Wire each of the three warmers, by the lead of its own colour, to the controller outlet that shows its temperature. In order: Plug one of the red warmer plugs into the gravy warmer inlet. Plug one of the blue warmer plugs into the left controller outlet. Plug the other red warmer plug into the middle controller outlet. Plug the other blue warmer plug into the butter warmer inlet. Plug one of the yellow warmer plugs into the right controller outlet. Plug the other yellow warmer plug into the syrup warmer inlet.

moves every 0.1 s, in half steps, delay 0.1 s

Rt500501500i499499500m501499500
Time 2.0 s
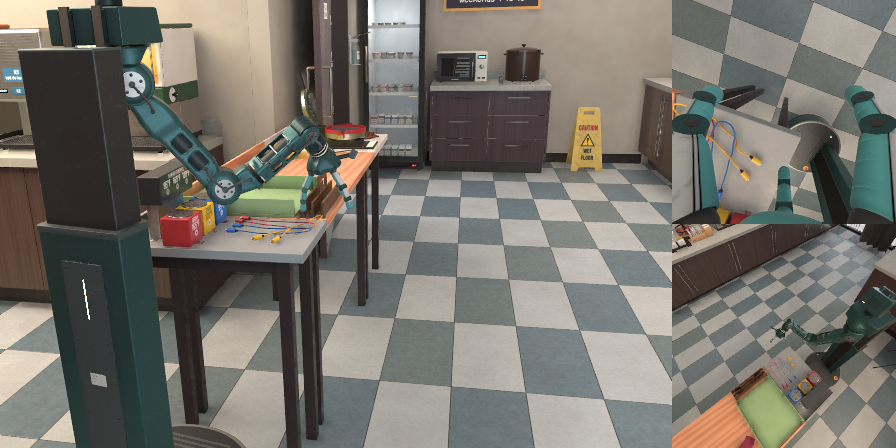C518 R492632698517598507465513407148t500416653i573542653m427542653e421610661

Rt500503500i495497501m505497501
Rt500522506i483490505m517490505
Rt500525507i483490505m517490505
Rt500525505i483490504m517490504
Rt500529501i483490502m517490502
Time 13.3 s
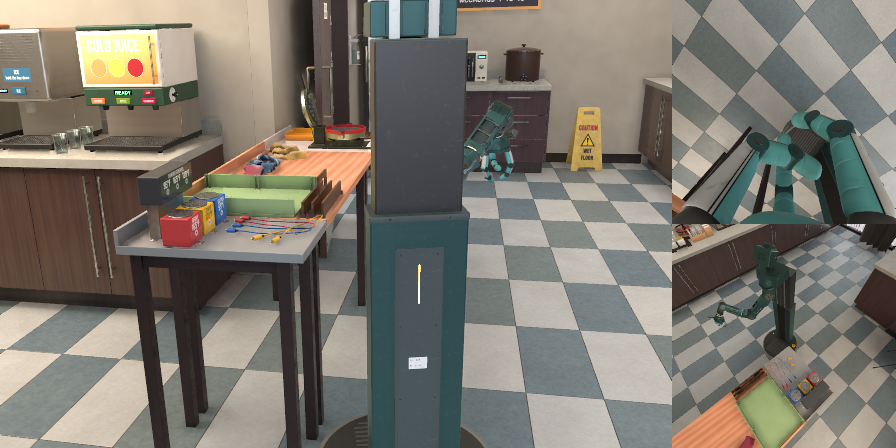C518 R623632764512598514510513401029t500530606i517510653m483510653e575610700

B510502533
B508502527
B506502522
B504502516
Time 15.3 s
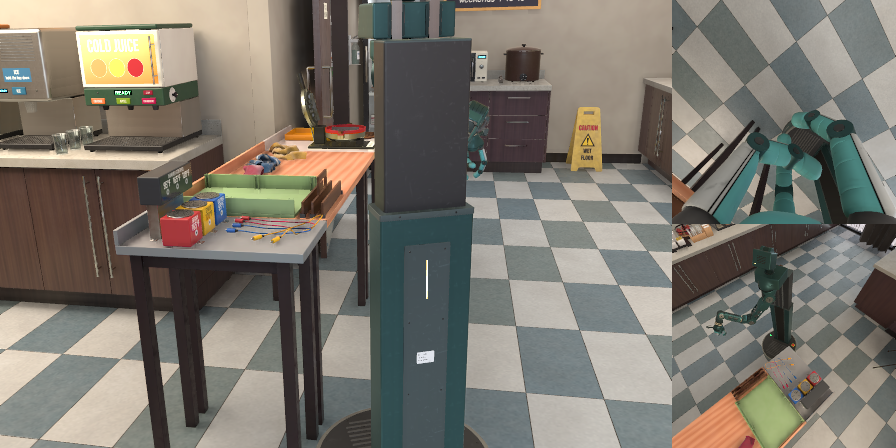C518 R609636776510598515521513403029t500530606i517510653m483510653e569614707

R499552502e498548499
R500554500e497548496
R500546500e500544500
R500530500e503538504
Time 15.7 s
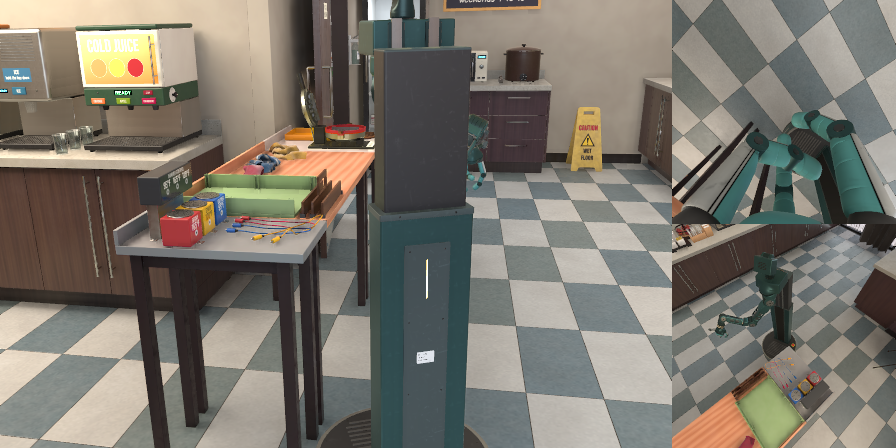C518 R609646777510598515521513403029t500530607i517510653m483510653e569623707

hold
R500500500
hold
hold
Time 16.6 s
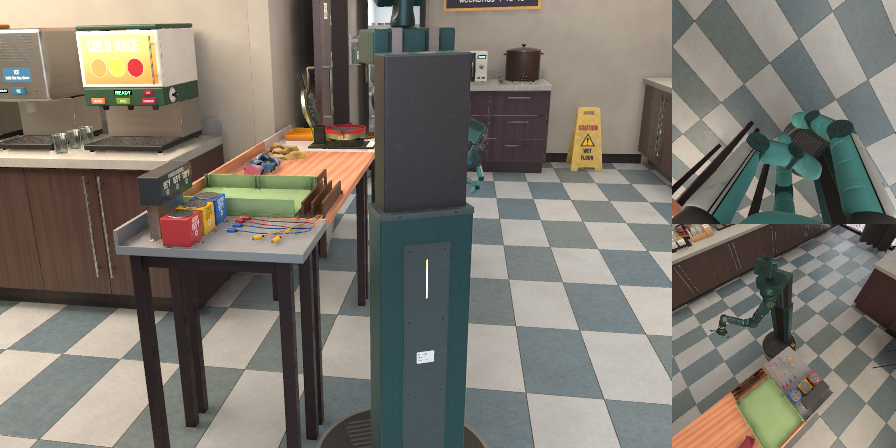C518 R604646776508598517524515404029t500530607i517510653m483510653e567627706

R388482513508484506500
R376482514507482508500
R371482509507482508500
R369484506507484508500
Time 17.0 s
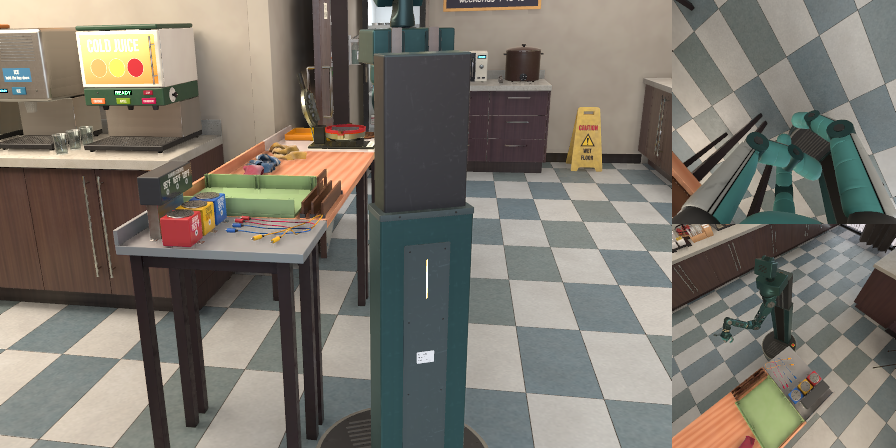C518 R577642780501597524536522409029t500530607i517510653m483510653e557631705

R369486500507484508500
R369486495507484508500
R370488489506484510500
R370488484506484510500
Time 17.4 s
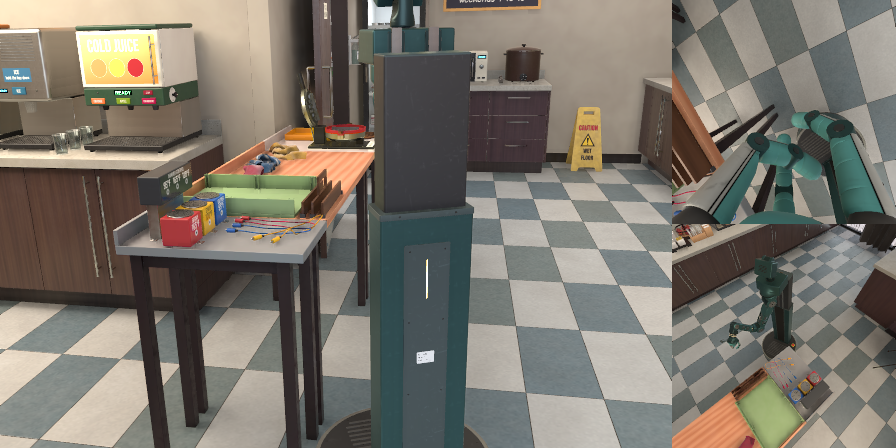C518 R553639779495596528543528414029t500530606i517510653m483510653e547634702

R372488481508484511500
R372490476508484511500
R372492470506482510500
R374492466506482510500
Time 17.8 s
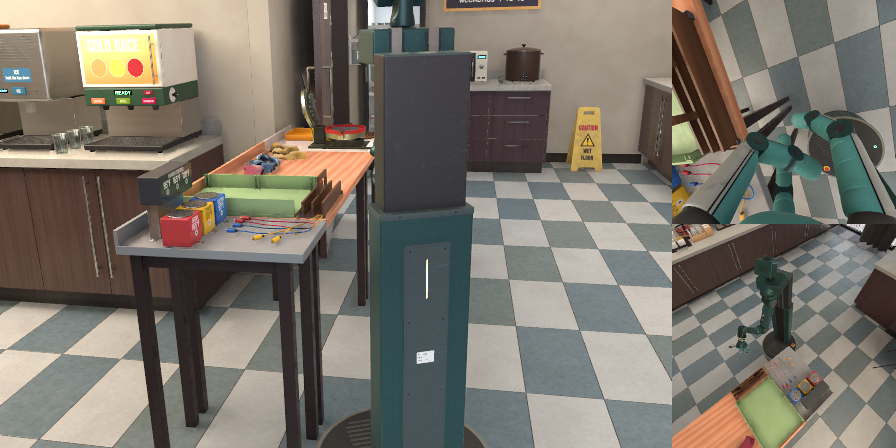C518 R526637775485594532551535421029t500530607i517510653m483510653e539637697

R375492465508482511500
R376494463507482512500
R376496463507482512500
R376498463509482513500
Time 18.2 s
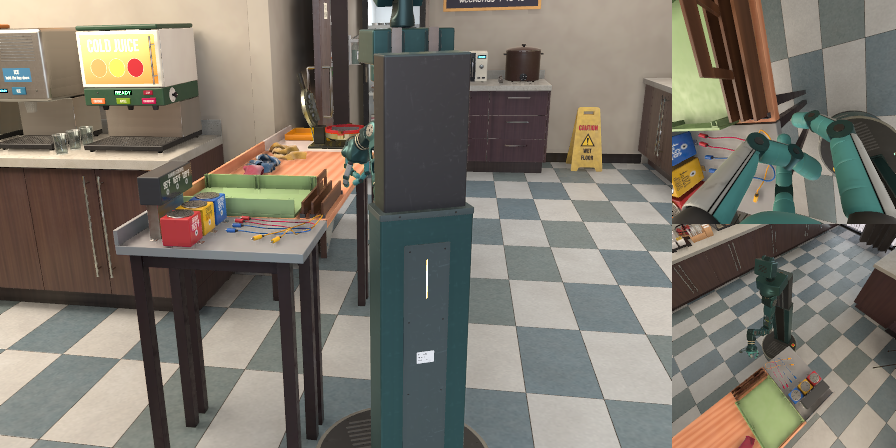C518 R500635768475590534558543430029t500530606i517510653m483510653e532639691

R376500463509482513500
R375504465511482514500
R372508470511482514500
R373514477510482516500
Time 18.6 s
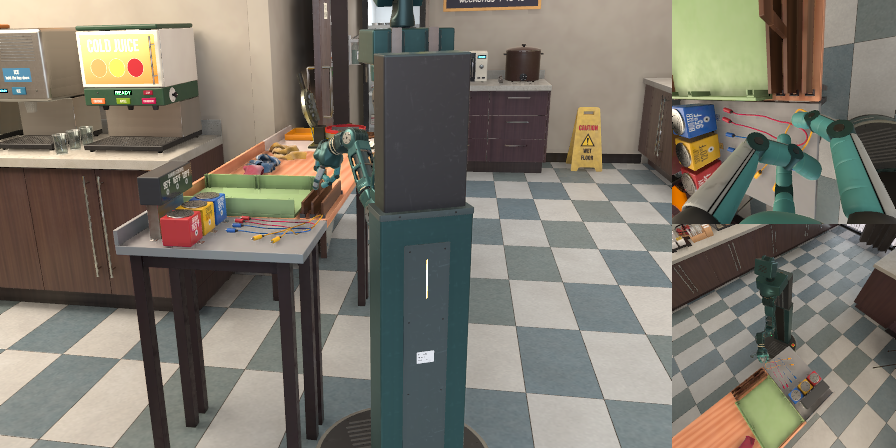C518 R474635761463585537562552441029t500530607i517510653m483510653e528640686

R374520484512482517500
R375528493514484518500
R377538503514488518500
R383546513512490517500
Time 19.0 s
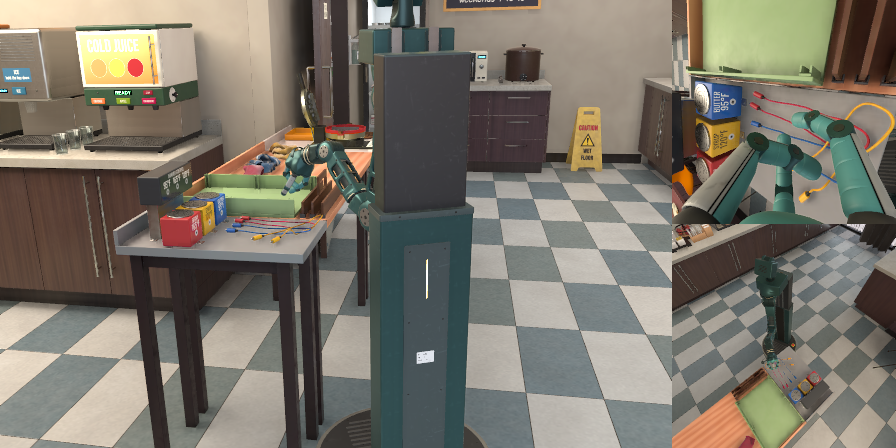C518 R448640759450577538562563453029t500530606i517510653m483510653e523639685

R406548524509494513500
R434546531508498511500
R463536531
R482528524503502504500
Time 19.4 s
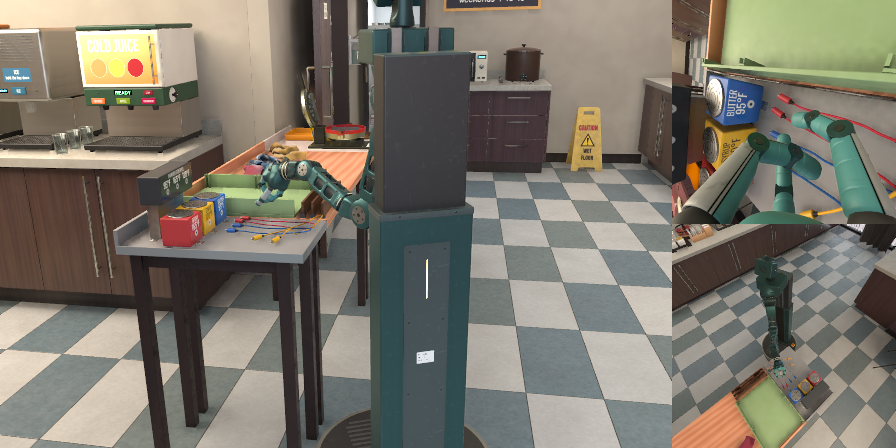C518 R430649763442571541558571460029t500530607i517510653m483510653e518638688

R494514517501502503500
R498508508
hold
hold
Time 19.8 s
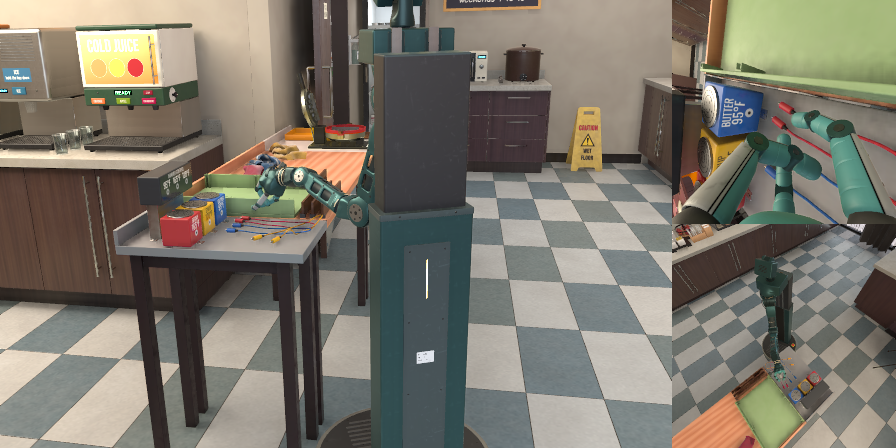C518 R428652766442570542557572459029t500530606i517510653m483510653e517637689

hold
hold
R496506503500496500500
R493514505500492500500
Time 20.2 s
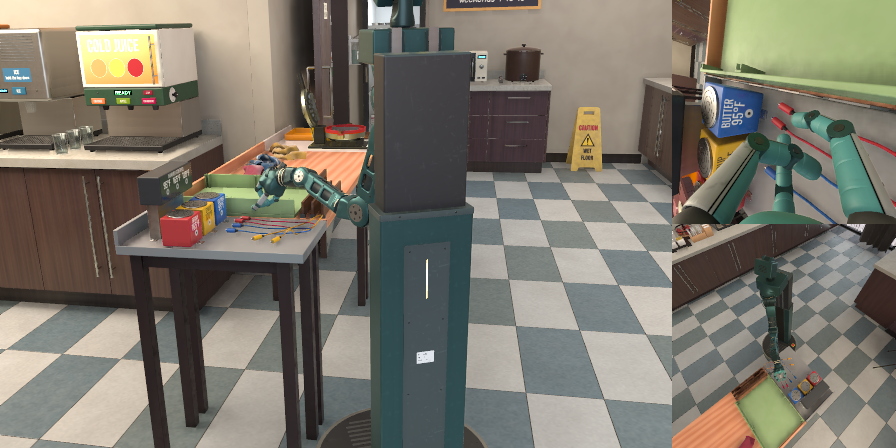C518 R428652766441570541557572460029t500530606i517510653m483510653e517637689

R489520510500488500500
R485526513500486500500
R482528514500484500500
R481530513500482500500
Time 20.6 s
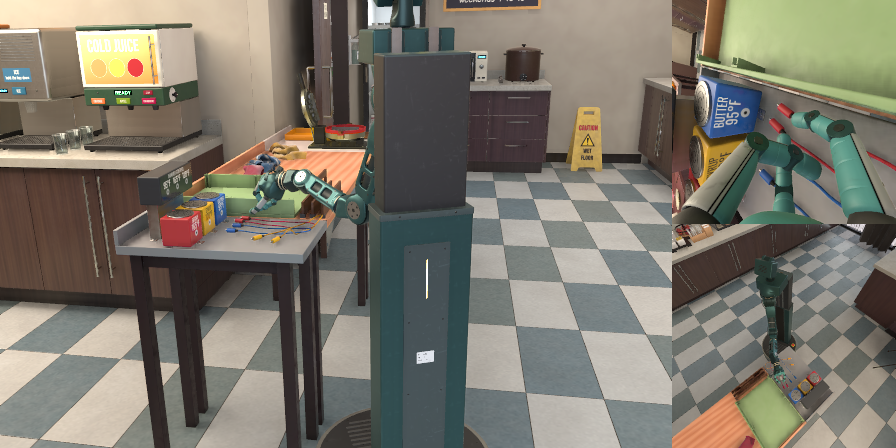C518 R425658768437570534561572466029t500530607i517510653m483510653e516636693

R483528512500482500500
R486526511500486500500
R489522508502490501500
R490518506502494501500
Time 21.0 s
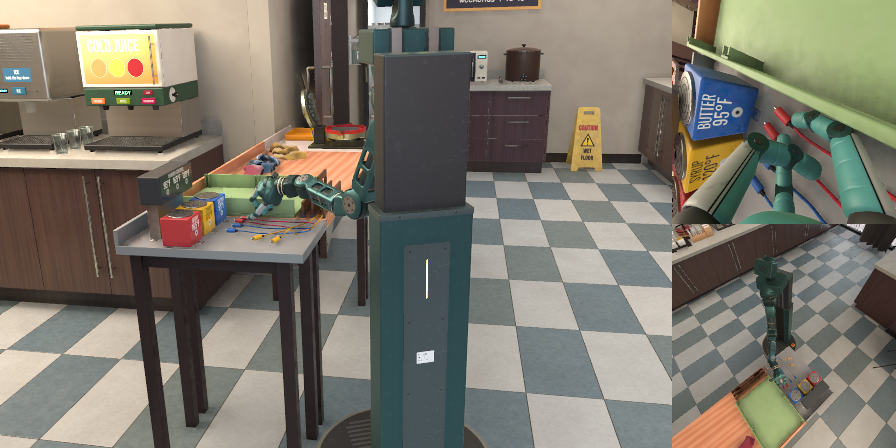C518 R422663770434569529564572472029t500530606i517510653m483510653e513633698

R495514502500496500500
R497510501
R500510500i501501500
R500510500m498501500
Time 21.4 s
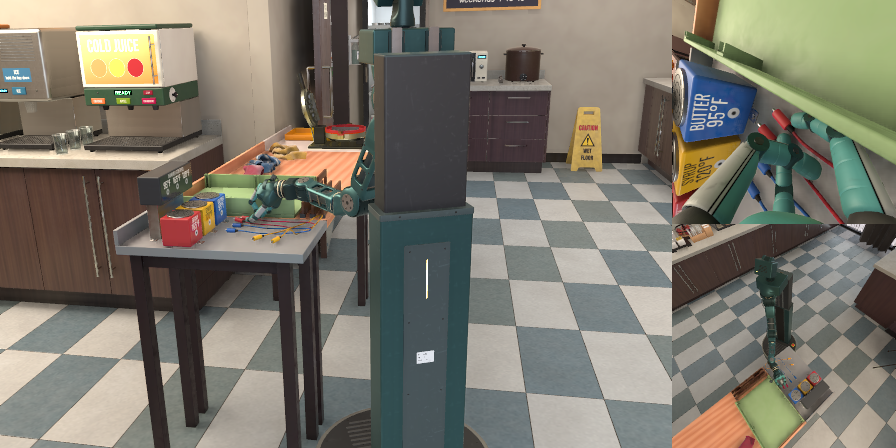C518 R421664771433569528564572473028t500530607i516509652m484509652e512633699

Ri503502500m497502500
R498510499i504502501m495503501
Ri506503501m494503502
Ri507504503m493504504
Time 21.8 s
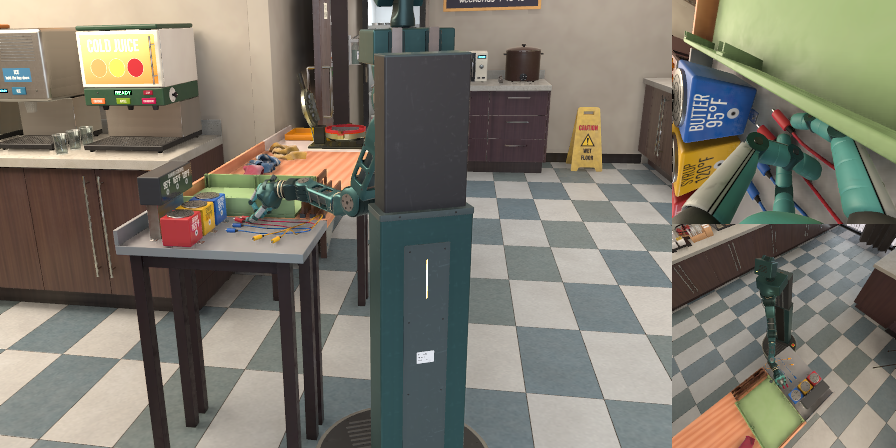C518 R421664771433569528564572473028t500530606i516509651m484509651e512633699

hold
hold
hold
hold
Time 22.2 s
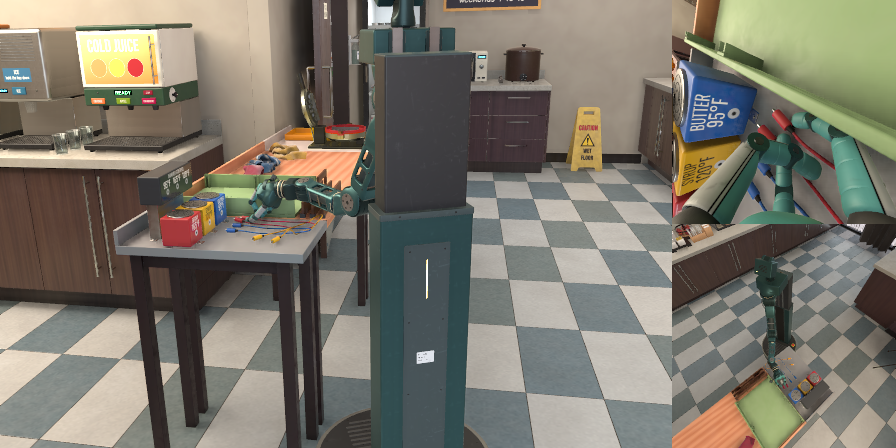C518 R421664771433569528564572473029t500530606i517510652m484509652e512633699

Ri497498501m503498500
Ri487493494m514492493
hold
hold
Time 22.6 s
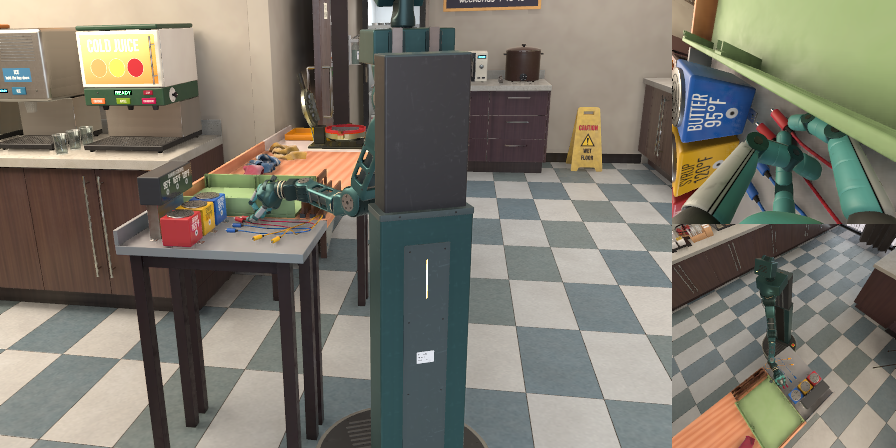C518 R421665771434569528564572473018t500530607i510506649m491505649e512633699

R500502500i494497498
hold
Rm506497497
Ri495497497
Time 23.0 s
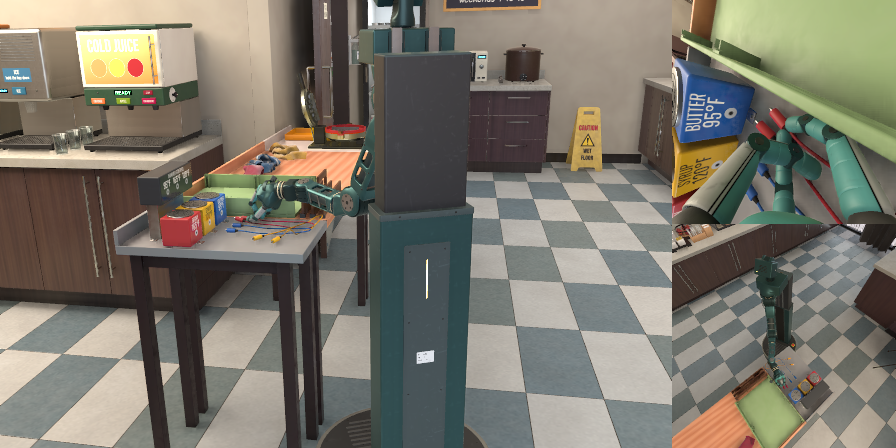C518 R421665771434569528564572473017t500530607i510506650m491505649e512633699

Rt500499497
hold
hold
hold
R501488494505506504500
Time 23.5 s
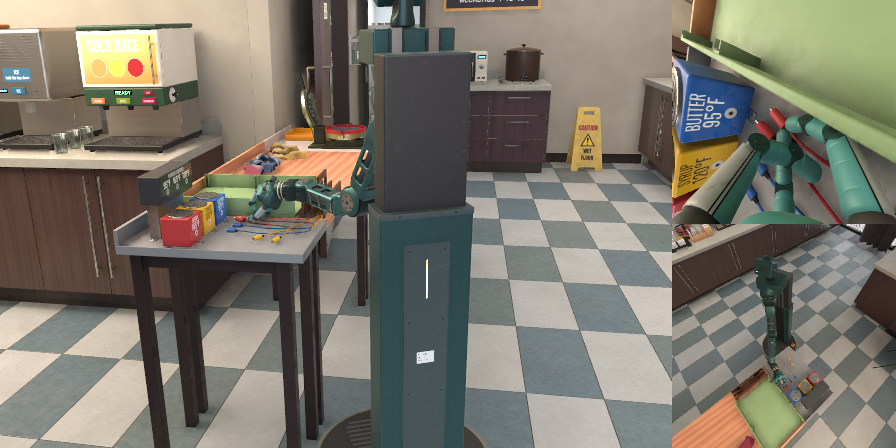C518 R421665771434569528564572473017t500529604i510506650m491505649e512633699

R502472487510514507500
R504454473514520509500
R506446459515520510500
R496456434508502506500
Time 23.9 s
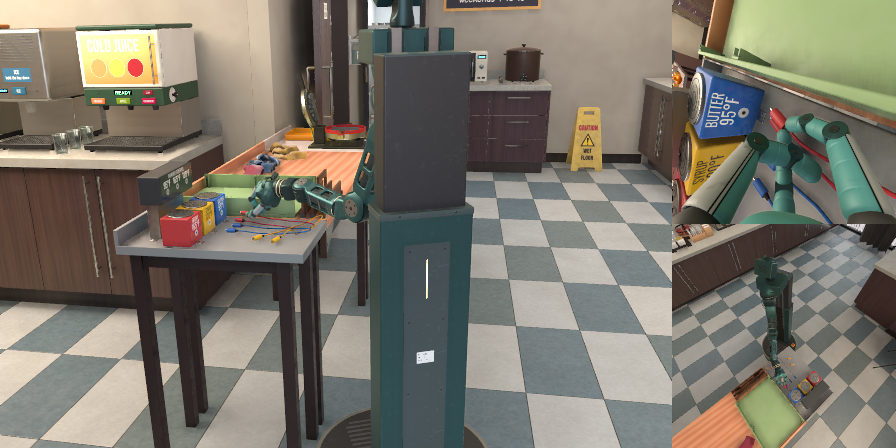C518 R422657766434563541557577472017t500529604i510506650m491505649e516637690

R480472413499480497500
R469484399493468492500
R465492392490468493500
R464500390491472496500
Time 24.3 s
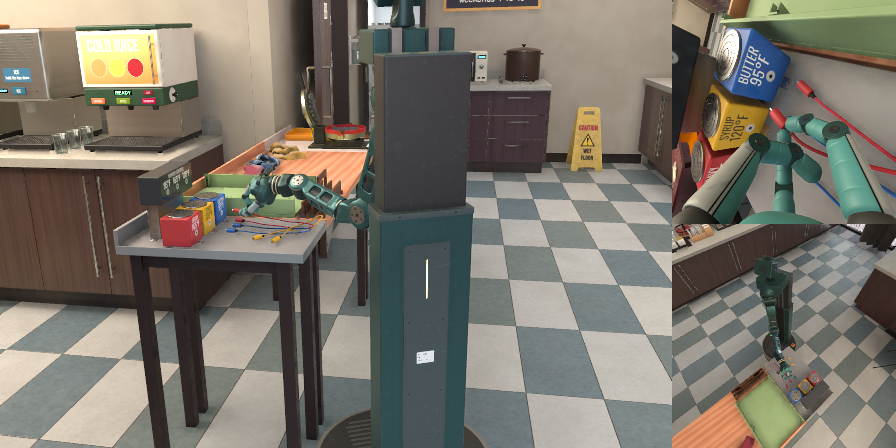C518 R415653743430566526564575481017t500529604i510506650m491505649e518638685

R463504387494476495500
R462508389495482496500
R462512393495486497500
R464516409496490500500
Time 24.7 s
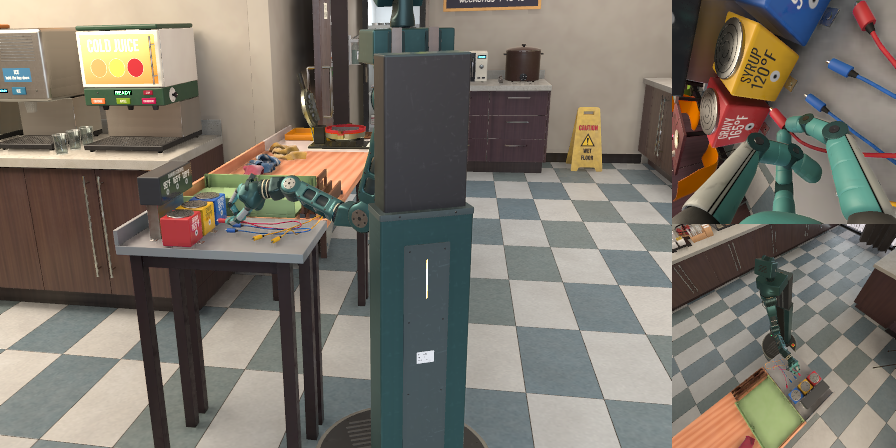C518 R408655723429569516567572486017t500529604i510506650m491505649e518639680

R467516431
R472514458
R478512476
R486508491
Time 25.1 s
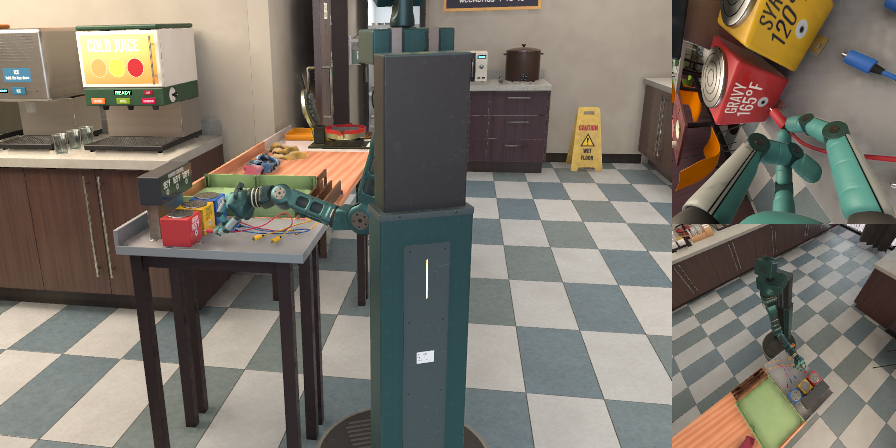C518 R402658713429569514568573487017t500529604i510506650m491505649e516639678

R492504498
hold
hold
R500500500
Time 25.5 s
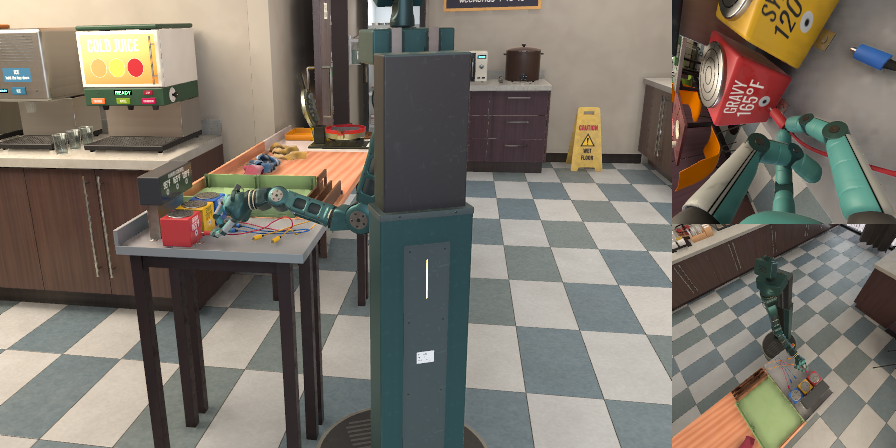C518 R401659713429569514568573487017t500529604i510506650m491505649e515639678

hold
hold
R497498501501500498500
R493498501500498496500
R485498504
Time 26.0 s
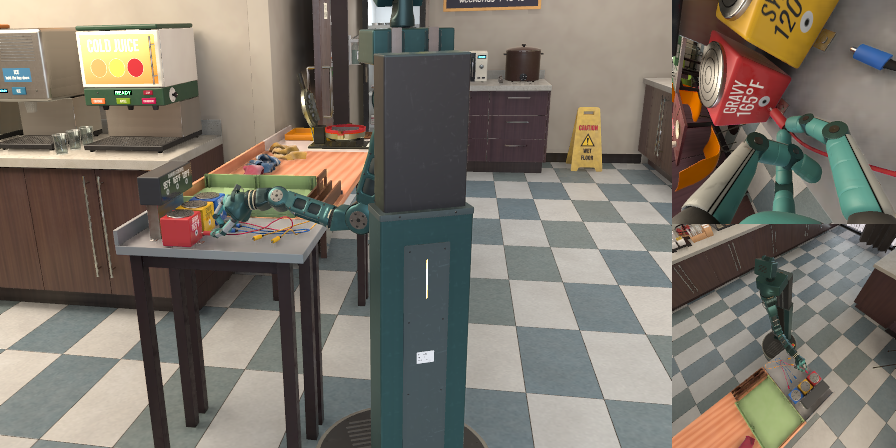C518 R401658713429569514568572487017t500529604i510506650m491505649e514638678

R480500504
R480502504
R486500502
R490500502
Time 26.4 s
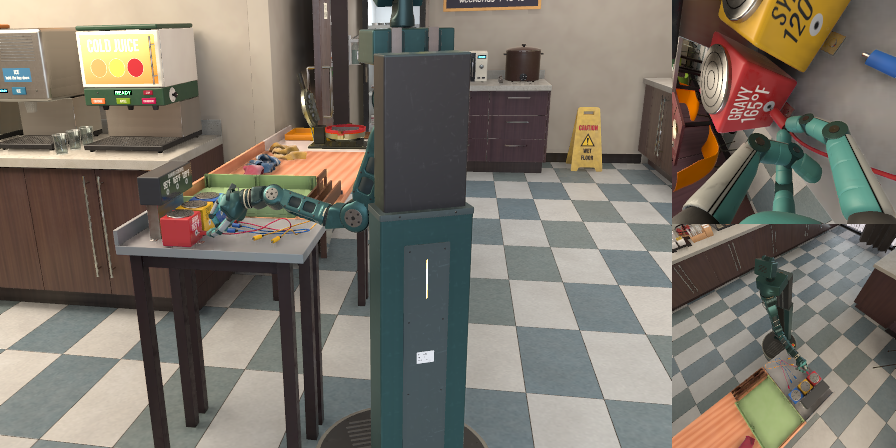C518 R397659714430570513569571487017t500529604i510506650m491505649e511637680

R490498502
R490500502
hold
R493500501
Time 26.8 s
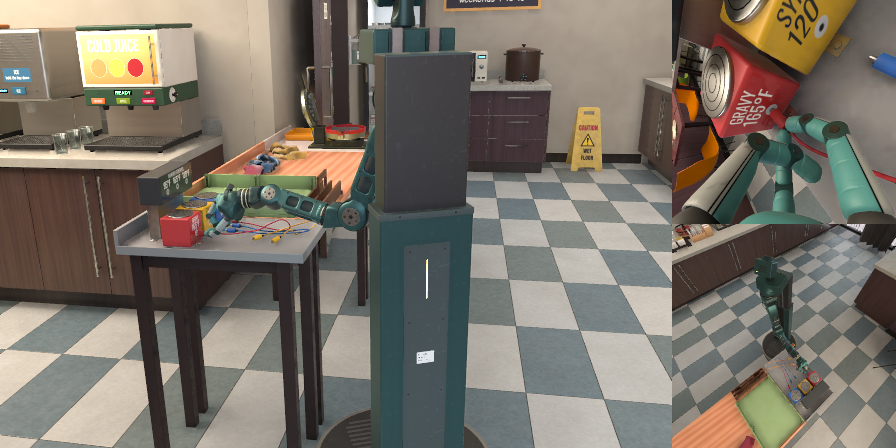C518 R396659714430570513569571488017t500529604i510506649m491505649e510637680

hold
hold
hold
R488500503
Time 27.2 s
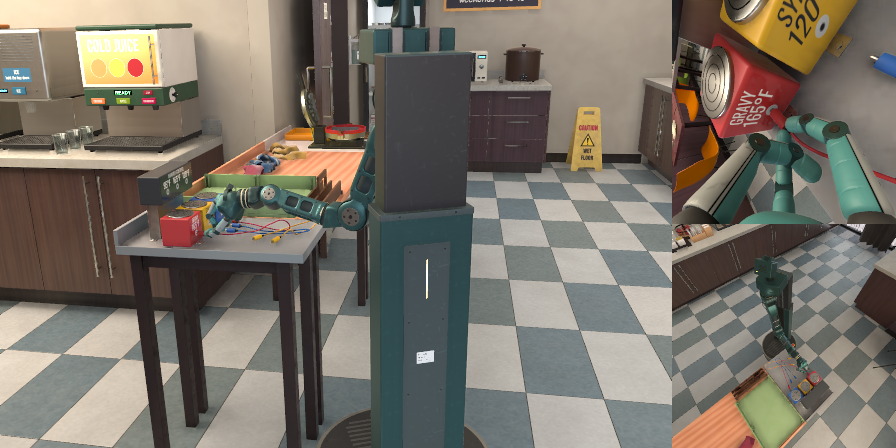C518 R396659714430570513569571488017t500529604i510506649m491505649e510637680

R480500504
R475498506
R473498505
R473498505t500500501
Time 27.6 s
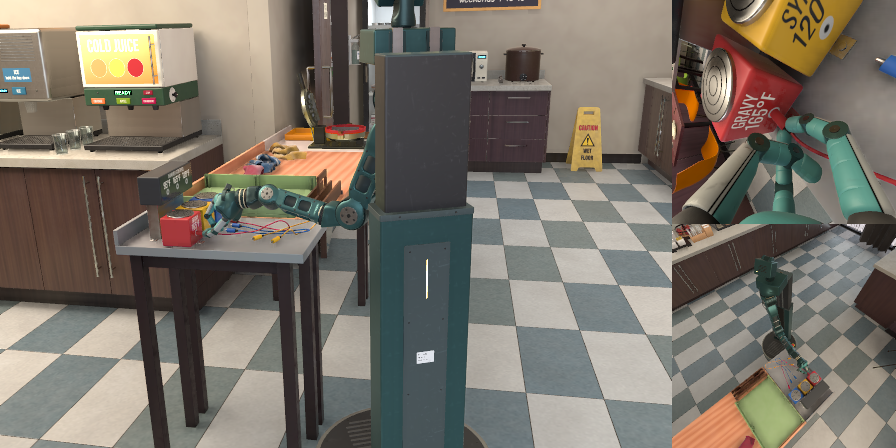C518 R395659714431571513570571487017t500529604i510506649m491505649e507636681

R471498506
Rt500501502
R475498506t500501502
R482498505
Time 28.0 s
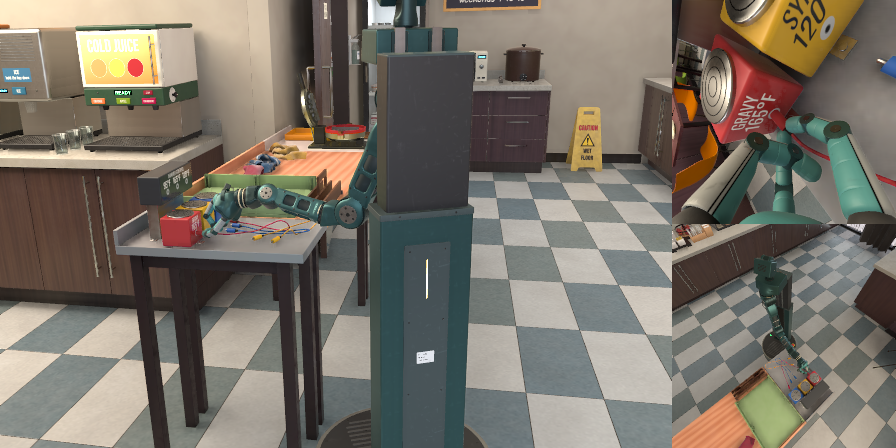C518 R394659714431571513570570487018t500529605i510506648m491505648e507636681

R490498502t500499498
R497498501
R503498499
R505498498
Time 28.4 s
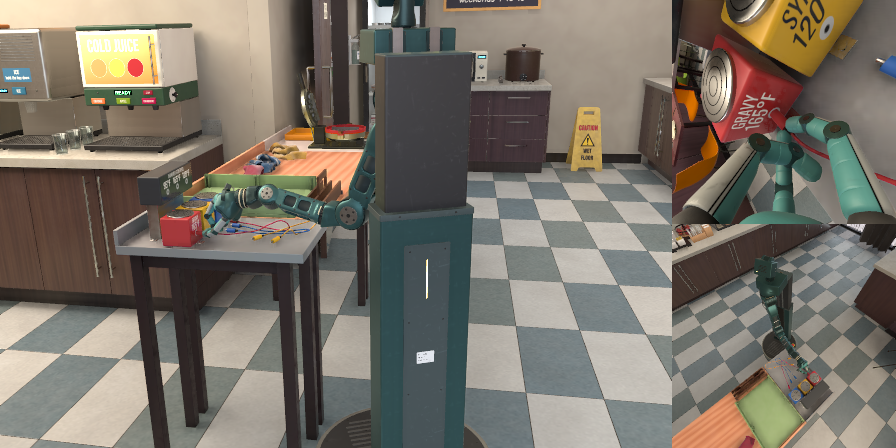C518 R395659714430570513569571488017t500529604i510506649m491505649e509636680

R507500499
Rm507496496
Rt500501501m508495496
Rt500501502m509495495
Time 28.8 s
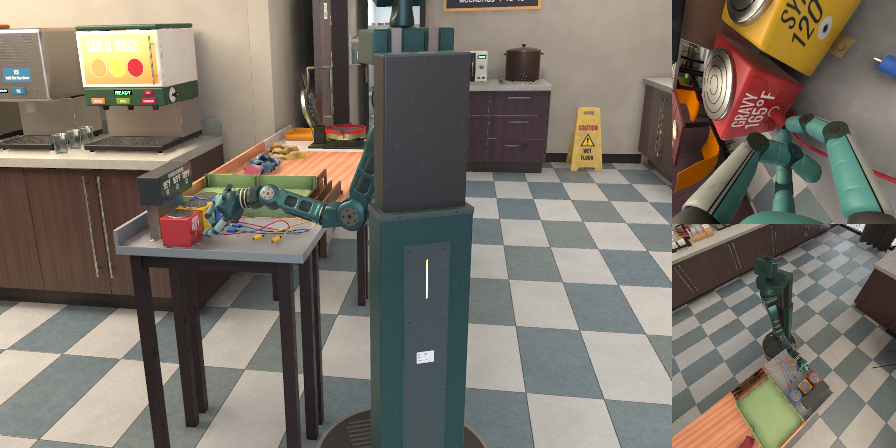C518 R395658714430570513569571488016t500529604i510506650m492505649e509637680

Rt500501502i494497497
Ri507504499m494504499
Rt500499498m493504499
Ri507504499m493504499
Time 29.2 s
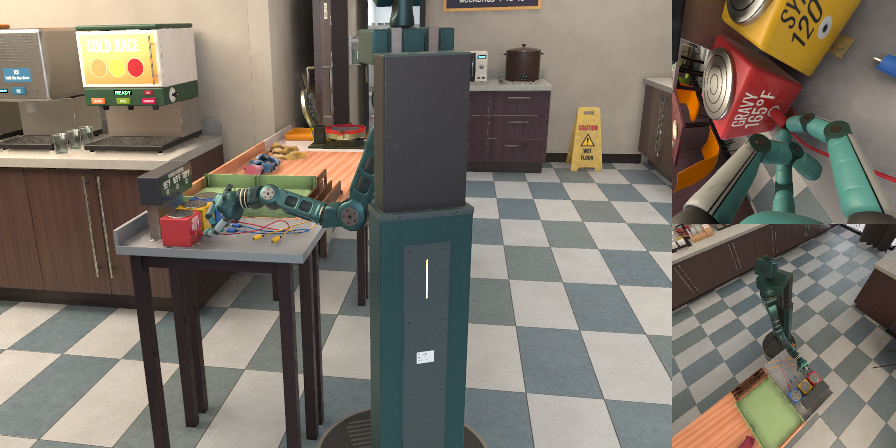C518 R396659714430570513569571488022t500529605i514508648m489506648e510637680

Ri507504501m491505501
Ri503502503m495503503
Ri500500503m498501503
Rm501500503
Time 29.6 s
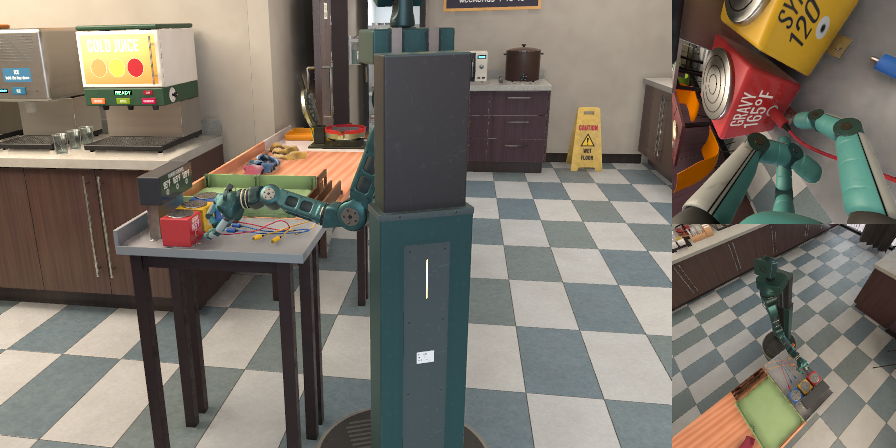C518 R396659714430570513569571487031t500529604i519511651m482511650e510637680

Rt500501501i498499501
Rt500501502
hold
Rt500500502
Rt500500501
hold
R503496499
R508482497
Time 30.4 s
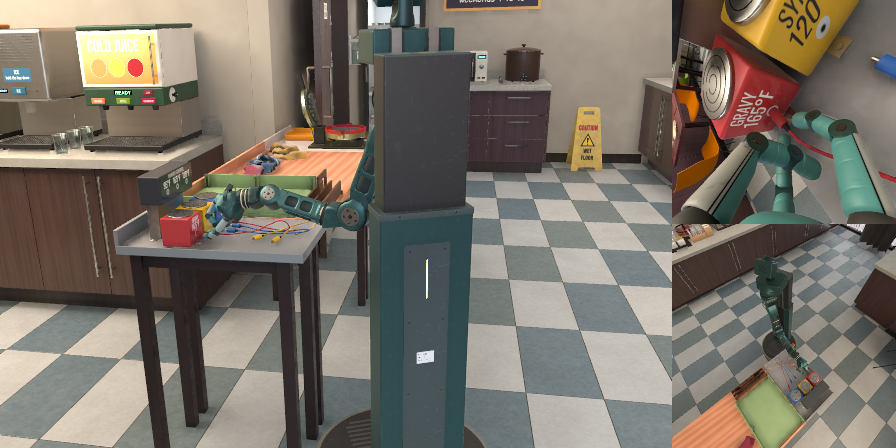C518 R396659714430570513569571488030t500530606i517510652m483510652e510637680

R516466499499498502500
R533450509
R549444523499498502500
R566452547499500502500
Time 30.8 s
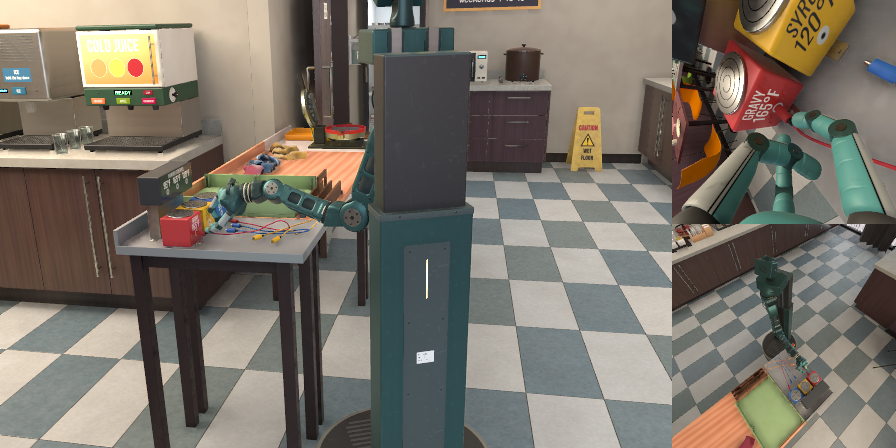C518 R401651715429569512568572488030t500530606i517510652m483510652e513638680

R574470567501502503500
R579494580
R573514579
R553534565501502498500
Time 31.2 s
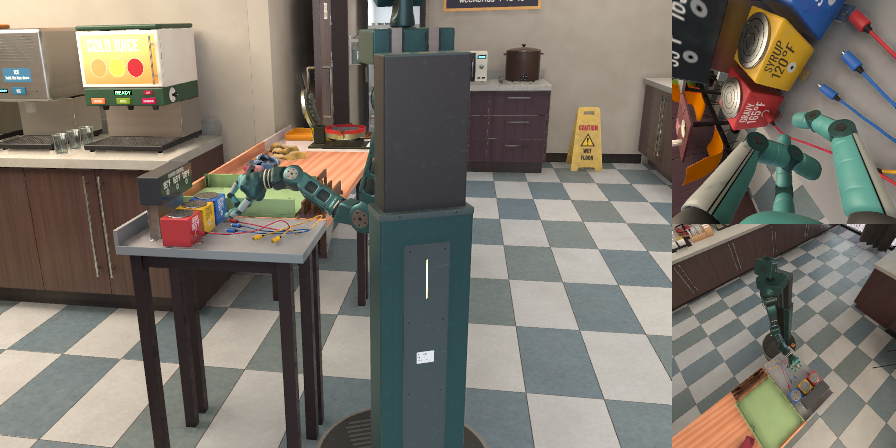C518 R416646728428568513567573488030t500529607i517510652m483510652e521639682

R531544546501504498500
R512542526
R504532511
R498520504
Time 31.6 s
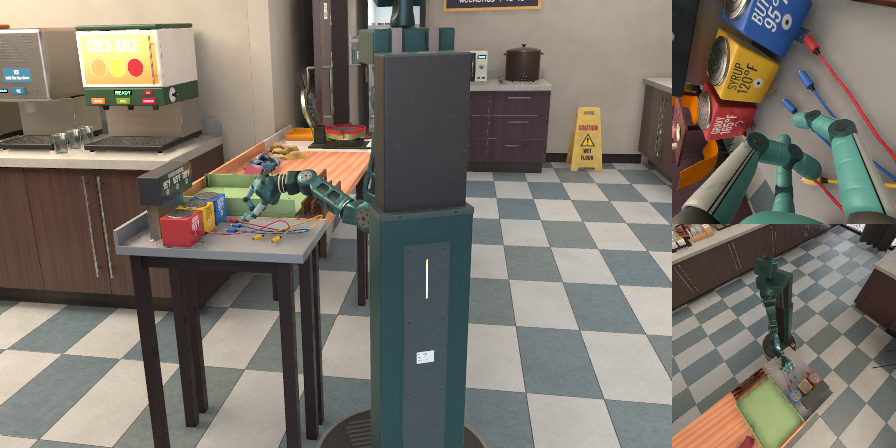C518 R422654737429569514568573487030t500530606i517510652m483510652e522640682

hold
hold
R500500500
hold
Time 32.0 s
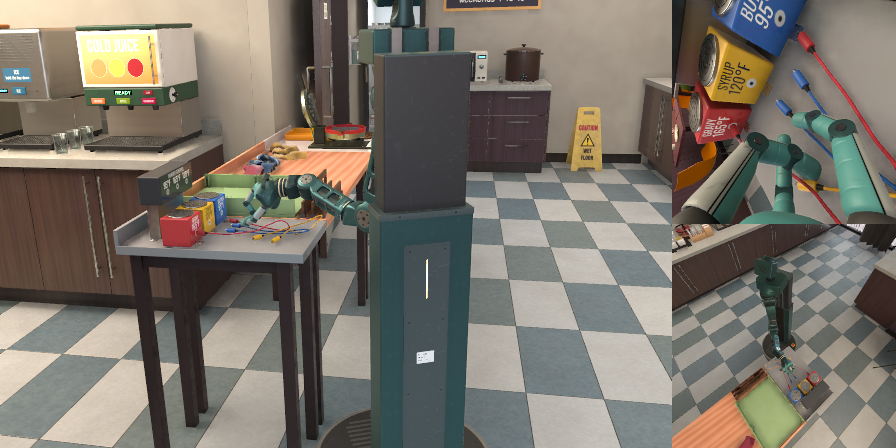C518 R422656737429569514568572487030t500530606i517510652m483510652e522640682

R500500500498500499500
hold
hold
R490508502
R481518502
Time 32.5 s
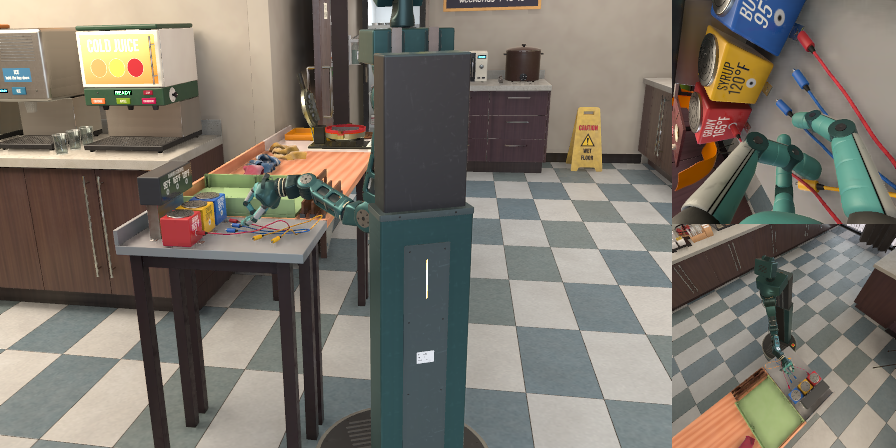C518 R421656737429569514568572486030t500530606i517510652m483510652e522639683

R474524503501500498500
R473526505
R478528505
R485526504
